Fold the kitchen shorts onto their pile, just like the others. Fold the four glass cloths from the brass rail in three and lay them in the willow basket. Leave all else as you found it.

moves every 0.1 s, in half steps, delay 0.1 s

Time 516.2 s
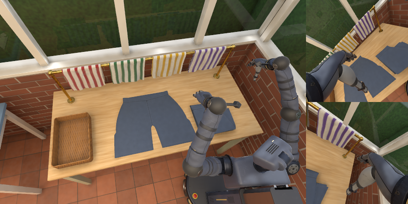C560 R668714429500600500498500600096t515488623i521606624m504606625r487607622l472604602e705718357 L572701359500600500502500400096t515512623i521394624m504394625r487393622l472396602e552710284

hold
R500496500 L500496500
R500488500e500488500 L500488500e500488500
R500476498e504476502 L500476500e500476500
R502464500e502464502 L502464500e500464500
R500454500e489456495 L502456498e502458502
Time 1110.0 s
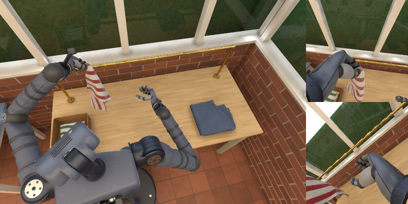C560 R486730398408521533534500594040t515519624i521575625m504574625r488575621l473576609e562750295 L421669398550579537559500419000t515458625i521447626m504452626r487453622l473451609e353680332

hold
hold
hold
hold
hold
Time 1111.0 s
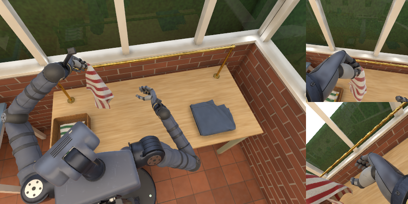C560 R486730398408521533534500594040t515519624i521575625m504574625r488575621l473576609e562750295 L421669398550579537559500419000t515458625i521447626m504452626r487453622l473451609e353680332

hold
hold
hold
hold
hold
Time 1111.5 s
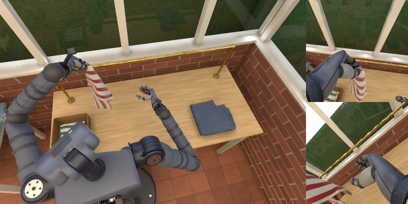C560 R486730398408521533534500594040t515519624i521575625m504574625r488575621l473576609e562750295 L421669398550579537559500419000t515458625i521447626m504452626r487453622l473451609e353680332

hold
hold
hold
hold
hold
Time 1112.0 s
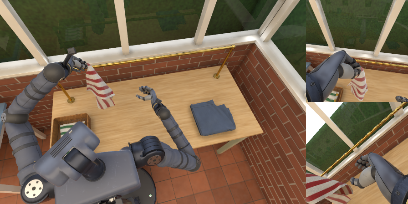C560 R486730398408521533534500594040t515519624i521575625m504574625r488575621l473576609e562750295 L421669398550579537559500419000t515458625i521447626m504452626r487453622l473451609e353680332

hold
hold
hold
hold
hold
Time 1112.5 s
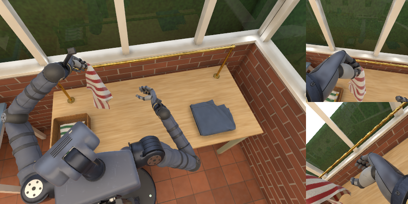C560 R486730398408521533534500594040t515519624i521575625m504574625r488575621l473576609e562750295 L421669398550579537559500419000t515458625i521447626m504452626r487453622l473451609e353680332

hold
hold
hold
hold
hold
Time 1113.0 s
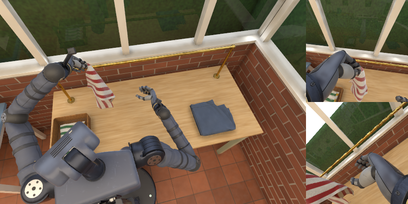C560 R486730398408521533534500594040t515519624i521575625m504574625r488575621l473576609e562750295 L421669398550579537559500419000t515458625i521447626m504452626r487453622l473451609e353680332

hold
hold
hold
hold
hold
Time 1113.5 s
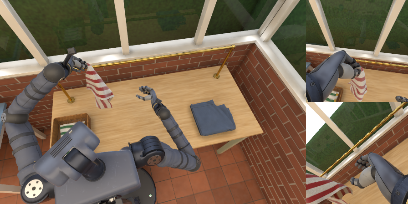C560 R486730398408521533534500594040t515519624i521575625m504574625r488575621l473576609e562750295 L421669398550579537559500419000t515458625i521447626m504452626r487453622l473451609e353680332

hold
hold
hold
hold
hold
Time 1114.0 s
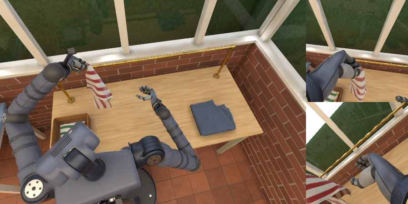C560 R486730398408521533534500594040t515519624i521575625m504574625r488575621l473576609e562750295 L421669398550579537559500419000t515458625i521447626m504452626r487453622l473451609e353680332

hold
hold
hold
hold
hold
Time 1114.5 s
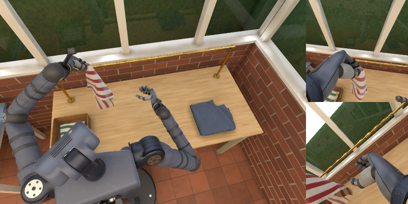C560 R486730398408521533534500594040t515519624i521575625m504574625r488575621l473576609e562750295 L421669398550579537559500419000t515458625i521447626m504452626r487453622l473451609e353680332

hold
hold
hold
hold
hold
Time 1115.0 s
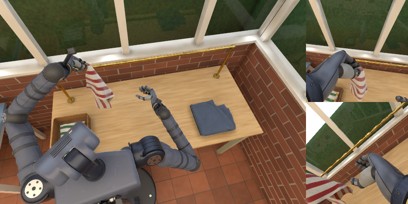C560 R486730398408521533534500594040t515519624i521575625m504574625r488575621l473576609e562750295 L421669398550579537559500419000t515458625i521447626m504452626r487453622l473451609e353680332

hold
hold
hold
hold
hold
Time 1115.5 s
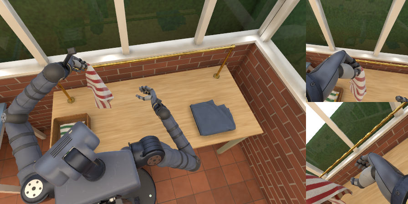C560 R486730398408521533534500594040t515519624i521575625m504574625r488575621l473576609e562750295 L421669398550579537559500419000t515458625i521447626m504452626r487453622l473451609e353680332

hold
hold
hold
hold
hold
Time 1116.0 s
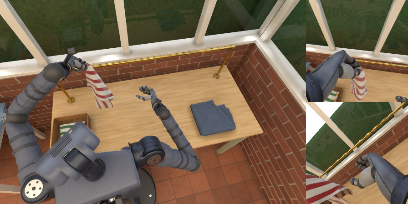C560 R486730398408521533534500594040t515519624i521575625m504574625r488575621l473576609e562750295 L421669398550579537559500419000t515458625i521447626m504452626r487453622l473451609e353680332

hold
hold
hold
hold
hold
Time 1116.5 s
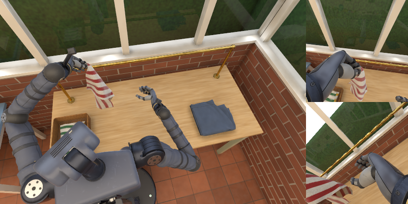C560 R486730398408521533534500594040t515519624i521575625m504574625r488575621l473576609e562750295 L421669398550579537559500419000t515458625i521447626m504452626r487453622l473451609e353680332

hold
hold
hold
hold
hold
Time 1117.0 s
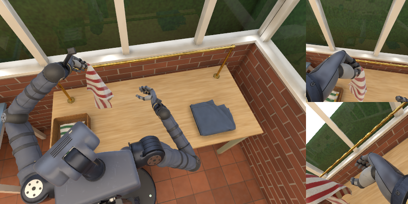C560 R486730398408521533534500594040t515519624i521575625m504574625r488575621l473576609e562750295 L421669398550579537559500419000t515458625i521447626m504452626r487453622l473451609e353680332

hold
hold
hold
hold
hold
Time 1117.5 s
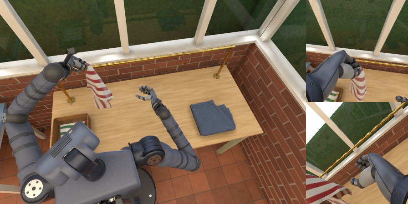C560 R486730398408521533534500594040t515519624i521575625m504574625r488575621l473576609e562750295 L421669398550579537559500419000t515458625i521447626m504452626r487453622l473451609e353680332

hold
hold
hold
hold
hold
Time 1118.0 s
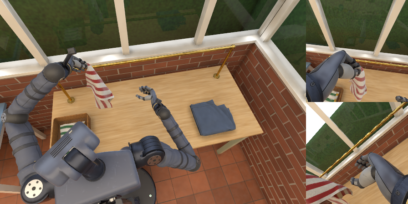C560 R486730398408521533534500594040t515519624i521575625m504574625r488575621l473576609e562750295 L421669398550579537559500419000t515458625i521447626m504452626r487453622l473451609e353680332

hold
hold
hold
hold
hold
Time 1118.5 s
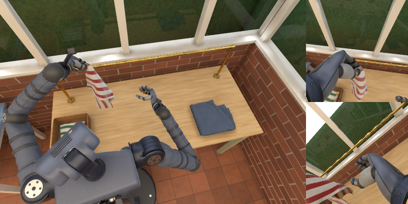C560 R486730398408521533534500594040t515519624i521575625m504574625r488575621l473576609e562750295 L421669398550579537559500419000t515458625i521447626m504452626r487453622l473451609e353680332

hold
hold
hold
hold
hold
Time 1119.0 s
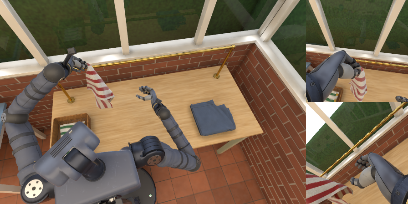C560 R486730398408521533534500594040t515519624i521575625m504574625r488575621l473576609e562750295 L421669398550579537559500419000t515458625i521447626m504452626r487453622l473451609e353680332

hold
hold
hold
hold
hold
